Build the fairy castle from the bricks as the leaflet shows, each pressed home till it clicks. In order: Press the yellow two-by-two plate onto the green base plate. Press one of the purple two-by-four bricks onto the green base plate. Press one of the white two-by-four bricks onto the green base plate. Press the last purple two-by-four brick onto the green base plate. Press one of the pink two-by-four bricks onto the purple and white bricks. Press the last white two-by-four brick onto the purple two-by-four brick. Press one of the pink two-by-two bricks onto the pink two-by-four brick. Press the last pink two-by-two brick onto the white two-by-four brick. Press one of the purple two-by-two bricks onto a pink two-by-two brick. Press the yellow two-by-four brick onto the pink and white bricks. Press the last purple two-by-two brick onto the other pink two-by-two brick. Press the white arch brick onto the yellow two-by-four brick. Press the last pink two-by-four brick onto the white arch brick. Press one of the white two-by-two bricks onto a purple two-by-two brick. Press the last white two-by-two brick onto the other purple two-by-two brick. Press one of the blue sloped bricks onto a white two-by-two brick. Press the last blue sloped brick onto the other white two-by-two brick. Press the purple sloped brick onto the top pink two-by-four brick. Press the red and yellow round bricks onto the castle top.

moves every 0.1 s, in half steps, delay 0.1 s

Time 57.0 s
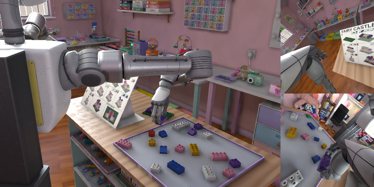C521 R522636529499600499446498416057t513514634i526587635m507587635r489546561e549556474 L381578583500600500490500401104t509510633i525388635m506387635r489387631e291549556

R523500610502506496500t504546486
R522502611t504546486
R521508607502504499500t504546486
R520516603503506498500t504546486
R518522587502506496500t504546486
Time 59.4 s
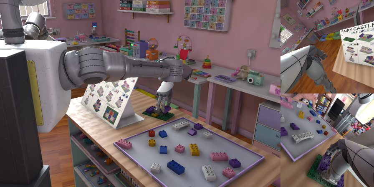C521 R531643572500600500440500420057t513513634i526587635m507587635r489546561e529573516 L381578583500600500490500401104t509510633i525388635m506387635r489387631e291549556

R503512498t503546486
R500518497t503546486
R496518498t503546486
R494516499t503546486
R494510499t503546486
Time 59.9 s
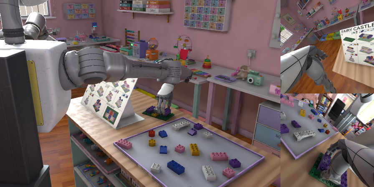C521 R532647573500600499441499419057t513513634i526587635m507587635r489546561e528575517 L381578583500600500490500401104t509510633i525388635m506387635r489387631e291549556

R496508498t503546486
R496504498t503546486
Rt503546486
Rt503546486
Rt503546486
Rt503546486
R499504498t503546486
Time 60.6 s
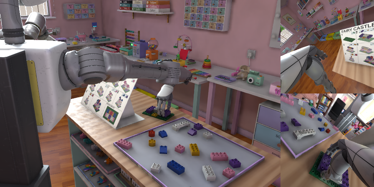C521 R532649573500600500441500419057t512513634i526587635m507587635r489546561e527576518 L381578583500600500490500401104t509510633i525388635m506387635r489387631e291549556

R499514498t503546486
R498522497t502546486
R498530497t502546486
R499532498t505547486m499476493
R499528498t505547486i498477496
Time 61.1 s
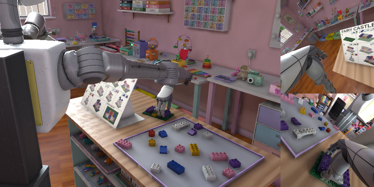C521 R532650572500600500441500420057t512513634i526586635m507586635r489546561e526577518 L380578583500600500490500401104t509510633i525388635m506387635r489387631e291549556

Rt505547487
Rt505547487
Rt505547487
R499520498t502525497i499488499m500488498
R499506498t500499500i500499500m500499500
R499498498i500501500m499500500
Rm499500500
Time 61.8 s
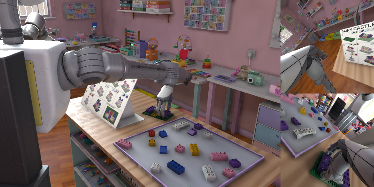C521 R532650573500600500441500419059t512512634i526587635m507587635r489546561e526577518 L380578583500600500490500401104t509510633i525388635m506387635r489387631e291549556

Rt500501500i500501500m500501500
Rt500499500
Rt499496500i500505500m500504500
Rt499494499i500508500m500508500r500498505
R499490498t499493500i499510500m500511500r500497507
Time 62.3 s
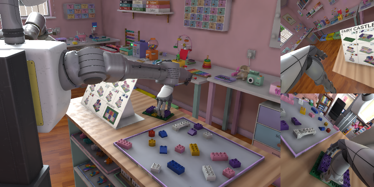C521 R532650573500600500441500419064t512509634i526589635m507589635r489546561e526577518 L381578583500600500490500401104t509510633i525388635m506387635r489387631e291549556

R499478498t499493500i499510500m500514500r500497507
R498462494m500508500r500499506
R500446487500502500500t500499500i500502500m500502500
R511444469500508500500m500498500
R524454442500514500500
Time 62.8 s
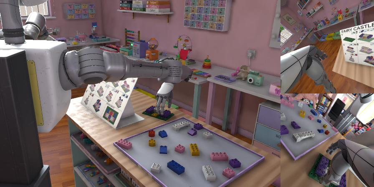C521 R532643572500600500440500420086t510500633i525602635m507603635r489543570e529573516 L381578583500600500490500401104t509510633i525388635m506387635r489387631e291549556

R534470416501520502500
R542482403501524502500
R545492398498526501500
R544496396498526501500
R543496397498526501500
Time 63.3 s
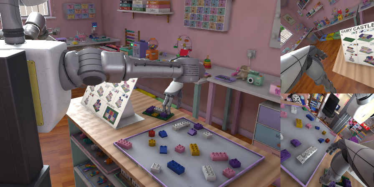C521 R541636552501600500427501431084t510501633i525601635m507602635r489543571e543566492 L381578583500600500490500401104t509510633i525388635m506387635r489387631e291549556

R544496399501526502500
R545496398501526502500
R544496396500526500500
R544496396498526501500
R544496399498526501500
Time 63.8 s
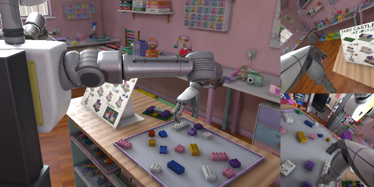C521 R554636525500600500413501451084t510501633i525601635m507602635r489543571e550555467 L381578583500600500490500401104t509510633i525388635m506387635r489387631e291549556

R544496399500526500500
R544496396500526500500
R543496397500524500500
R544496399500524500500
R542502400500524500500
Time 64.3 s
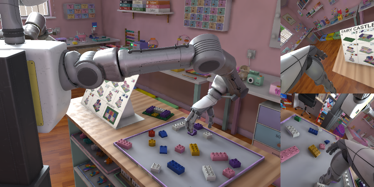C521 R566635499500600500404500472084t510501633i525601635m507602635r489543571e549540452 L381578583500600500490500401104t509510633i525388635m506387635r489387631e291549556

R542510403500524500500
R536516412499522498500
R530518427499518498500
R521518449500512500500
R511514469500508500500
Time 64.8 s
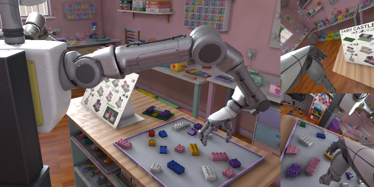C521 R576638476500600500400500493084t510501633i525601635m507602635r489543571e548534447 L381578583500600500490500401104t509510633i525388635m506387635r489387631e291549556

R504506482
R500500490
hold
hold
R497498500
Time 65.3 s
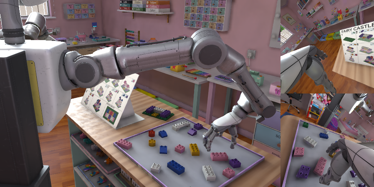C521 R578641471500600500400500496084t510501633i525601635m507602635r489543571e548535446 L381578583500600500490500401104t509510633i525388635m506387635r489387631e291549556

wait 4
R497498500
hold
hold
hold
R498510497t501505500i500496500m500496500
R498524497t501507500i500494500m500494500
R496534498500502500500i500494500
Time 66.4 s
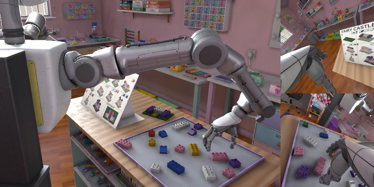C521 R578642471500600500400500496082t511502633i525600635m507601635r489543571e548536446 L381578583500600500490500401104t509510633i525388635m506387635r489387631e291549556

R496536498t501506500i500494500m500495500
R496526498t501506500i500494500m500495500
R499512498t501506500i500494500m500495500
R499502498t501505500i500495500m500495500
Rt501504500i500499500m500495500
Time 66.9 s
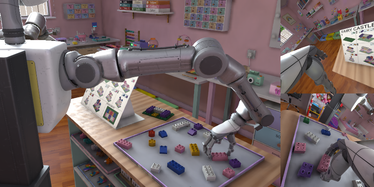C521 R578649471499600500400499497063t512512633i525590635m507592635r489543571e549543445 L381578583500600500490500401104t509510633i525388635m506387635r489387631e291549556

Rt500499500m500495500
Rt500509500i500495500m500497500
Rt502527496i499486499m500489498r500501498
Rt504543489i498479497m500482495r500500497
Rt504546487i498477496m499479494r500500497
Rt505546486i498475496m499477494r500500497
Rt505546486r500500497
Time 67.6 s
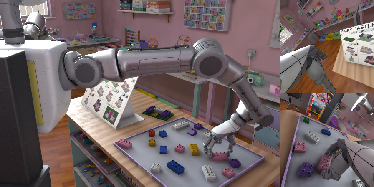C521 R578649471500600500400500497057t513515634i526588635m507589635r489543568e549543445 L381578583500600500490500401104t509510633i525388635m506387635r489387631e291549556

R498494497t505546486r500500497
R498484497t505546486r500501497
R497472500t505546485r500501497
R497462500t505546485r500501497
R497460500t505546485
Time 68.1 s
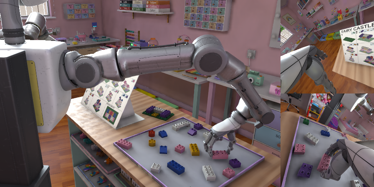C521 R578646471500600500400500497057t513515634i526588635m507588635r489544563e549540445 L381578583500600500490500401104t509510633i525388635m506387635r489387631e291549556

R498472497t504546486r500501498
Rt504546486
Rt504546486r500502499
Rt504546485
R497496500t504546485
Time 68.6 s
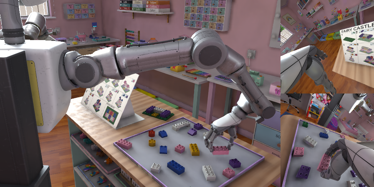C521 R578642471500600500400500497057t513515634i526588635m507588635r489546560e548536446 L381578583500600500490500401104t509510633i525388635m506387635r489387631e291549556

R492486506t504546485
R488476517502502499500t504546485
R475468544502508499500t504546485
R462468569500512500500t504546485
R452476589500516500500t504546485
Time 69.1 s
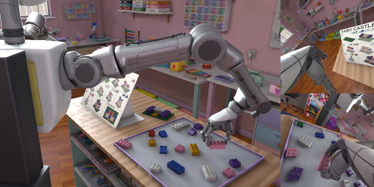C521 R575637478500600500400500501057t513515634i526588635m507588635r489547560e547532447 L381578583500600500490500401104t509510633i525388635m506387635r489387631e291549556

R447488598500516500500t504546485
R445492602501516502500t504546485
R445494602501518502500t504546485
R446494601503518500500t504546485
R445494602503518500500t504546485
